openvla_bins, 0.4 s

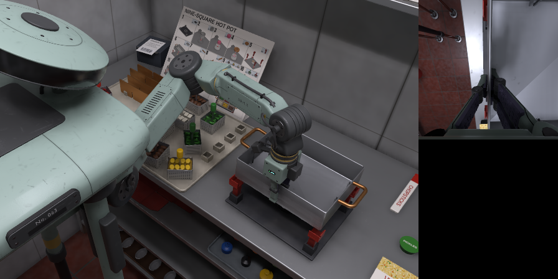R 171 143 1059, -2 73 68, 66 -50 56, 3. Base. Camera 945, 4 -75 -66

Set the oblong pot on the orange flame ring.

127 138 137 128 128 128 0 128 128 128
